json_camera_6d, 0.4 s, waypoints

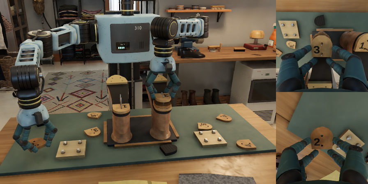R -312 162 750, 0 93 37, 71 -27 66, 51, tips 18 -34 131, 19 34 131, -19 23 130, -19 -17 129. L 82 3 838, 0 93 37, -99 4 -12, 49, tips 18 32 131, 19 -33 131, -19 -20 129, -19 19 128. Base. Camera 1383, 0 -93 -37
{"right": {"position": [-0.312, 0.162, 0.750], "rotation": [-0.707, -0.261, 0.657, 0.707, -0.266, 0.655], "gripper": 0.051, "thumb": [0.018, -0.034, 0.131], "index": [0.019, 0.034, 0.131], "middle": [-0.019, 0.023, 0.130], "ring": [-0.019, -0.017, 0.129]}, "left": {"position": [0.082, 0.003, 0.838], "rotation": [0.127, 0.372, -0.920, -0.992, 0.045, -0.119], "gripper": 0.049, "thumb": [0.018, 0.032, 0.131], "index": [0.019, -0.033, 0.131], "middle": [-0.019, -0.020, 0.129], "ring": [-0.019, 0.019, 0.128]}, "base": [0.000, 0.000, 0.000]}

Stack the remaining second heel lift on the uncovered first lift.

{"right": {"position": [-0.254, 0.086, 0.756], "rotation": [-0.994, -0.040, 0.104, 0.111, -0.377, 0.919], "gripper": 0.037, "thumb": [0.019, -0.026, 0.130], "index": [0.019, 0.020, 0.129], "middle": [-0.019, 0.023, 0.129], "ring": [-0.019, -0.017, 0.129]}, "left": {"position": [0.082, 0.011, 0.840], "rotation": [0.127, 0.370, -0.920, -0.992, 0.045, -0.119], "gripper": 0.054, "thumb": [0.019, 0.035, 0.131], "index": [0.019, -0.037, 0.131], "middle": [-0.019, -0.023, 0.129], "ring": [-0.019, 0.022, 0.128]}, "base": [0.000, 0.000, 0.000]}
